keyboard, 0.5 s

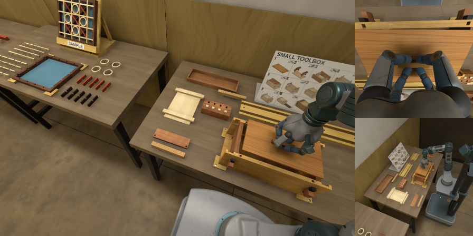R 413 551 279, 0 100 0, -37 0 93, 21, tips 0 -20 155, 20 0 156, 0 20 156, -20 0 156. Base. Head 22 54. Camera 1544, 0 81 59, 100 0 0

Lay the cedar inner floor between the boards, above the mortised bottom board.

> a5 f12 w2 q1 x15 thumb 0 -2 1 index 0 0 -1 middle 1 0 -1
